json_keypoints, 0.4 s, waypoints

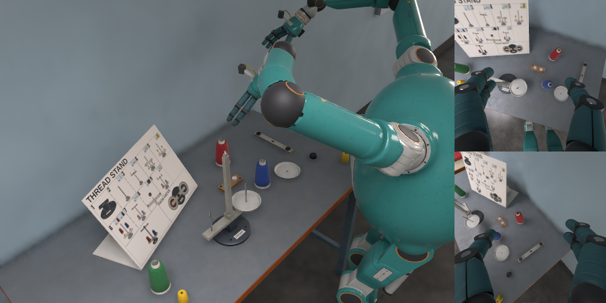R 541 -294 434, 57 43 -70, 60 -80 0, 114, tips 0 -66 146, 12 65 147, -12 65 146. L 482 104 418, 52 -5 -85, -7 -100 1, 118, tips 0 68 147, 12 -67 147, -12 -67 147. Base. Camera 31 1092 1088, 37 -70 -61, -90 -43 -5
{"right": {"points": [472.4, -344.6, 518.0, 501.1, -239.7, 434.0, 580.9, -347.4, 433.7], "thumb": [0.0, -66.4, 145.6], "index": [11.5, 64.7, 146.5], "middle": [-11.5, 64.7, 146.4]}, "left": {"points": [419.9, 110.1, 520.6, 477.5, 35.4, 419.3, 487.2, 172.9, 417.3], "thumb": [0.0, 68.0, 146.7], "index": [11.5, -67.0, 147.4], "middle": [-11.5, -67.0, 147.3]}, "base": [0.0, 0.0, 0.000]}

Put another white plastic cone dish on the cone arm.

{"right": {"points": [472.5, -344.9, 517.6, 501.1, -239.8, 433.7, 581.1, -347.6, 433.3], "thumb": [0.0, -67.1, 145.6], "index": [11.5, 64.6, 146.3], "middle": [-11.5, 64.4, 146.3]}, "left": {"points": [402.0, -19.5, 461.0, 446.7, -91.0, 350.0, 440.9, 50.7, 347.0], "thumb": [0.0, 70.4, 145.7], "index": [11.5, -68.7, 146.4], "middle": [-11.5, -68.8, 146.2]}}
